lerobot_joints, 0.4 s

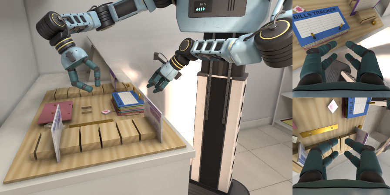R joints 45 61 -50 86 -79 90 62, 443 -293 947, -20 48 -85, -66 57 48, 15, tips 19 -15 131, 19 16 131, -19 15 131, -19 -16 131. L joints 54 0 -112 110 -162 51 -22, 174 -219 886, 6 -70 -71, -91 -34 25, 19, tips 19 18 131, 19 -18 131, -19 -18 131, -19 18 131. Torso joints 768. Base. Camera 894 213 1140, -79 -51 -34, -54 84 -2
{"right_j1.pos": 44.6, "right_j2.pos": 61.2, "right_j3.pos": -50.0, "right_j4.pos": 86.1, "right_j5.pos": -78.5, "right_j6.pos": 89.9, "right_j7.pos": 61.5, "right_grip.pos": 13, "right_thumb_x.pos": 18.6, "right_thumb_y.pos": -15.0, "right_thumb_z.pos": 131.3, "right_index_x.pos": 18.6, "right_index_y.pos": 15.9, "right_index_z.pos": 131.0, "right_middle_x.pos": -18.6, "right_middle_y.pos": 15.4, "right_middle_z.pos": 131.0, "right_ring_x.pos": -18.6, "right_ring_y.pos": -15.5, "right_ring_z.pos": 130.9, "left_j1.pos": 54.2, "left_j2.pos": 0.1, "left_j3.pos": -111.8, "left_j4.pos": 110.4, "left_j5.pos": -161.7, "left_j6.pos": 50.6, "left_j7.pos": -22.5, "left_grip.pos": 17, "left_thumb_x.pos": 18.6, "left_thumb_y.pos": 17.6, "left_thumb_z.pos": 130.7, "left_index_x.pos": 18.6, "left_index_y.pos": -18.1, "left_index_z.pos": 130.8, "left_middle_x.pos": -18.6, "left_middle_y.pos": -18.1, "left_middle_z.pos": 130.8, "left_ring_x.pos": -18.6, "left_ring_y.pos": 18.1, "left_ring_z.pos": 131.1, "t1.pos": 767.5, "forward.pos": 0.0, "left.pos": 0.0, "turn_left.pos": 0.0}

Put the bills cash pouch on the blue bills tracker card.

{"right_j1.pos": 60.8, "right_j2.pos": 44.7, "right_j3.pos": -56.2, "right_j4.pos": 73.4, "right_j5.pos": -100.3, "right_j6.pos": 90.6, "right_j7.pos": 63.4, "right_grip.pos": 14, "right_thumb_x.pos": 18.6, "right_thumb_y.pos": -16.0, "right_thumb_z.pos": 131.3, "right_index_x.pos": 18.6, "right_index_y.pos": 16.1, "right_index_z.pos": 130.9, "right_middle_x.pos": -18.6, "right_middle_y.pos": 16.2, "right_middle_z.pos": 131.1, "right_ring_x.pos": -18.6, "right_ring_y.pos": -15.9, "right_ring_z.pos": 130.9, "left_j1.pos": 54.2, "left_j2.pos": 0.1, "left_j3.pos": -111.8, "left_j4.pos": 110.4, "left_j5.pos": -161.7, "left_j6.pos": 50.7, "left_j7.pos": -22.5, "left_grip.pos": 18, "left_thumb_x.pos": 18.6, "left_thumb_y.pos": 17.8, "left_thumb_z.pos": 130.5, "left_index_x.pos": 18.6, "left_index_y.pos": -18.4, "left_index_z.pos": 130.4, "left_middle_x.pos": -18.6, "left_middle_y.pos": -18.4, "left_middle_z.pos": 130.4, "left_ring_x.pos": -18.6, "left_ring_y.pos": 18.1, "left_ring_z.pos": 130.4, "t1.pos": 767.5, "forward.pos": -0.1, "left.pos": 0.1, "turn_left.pos": 0.0}
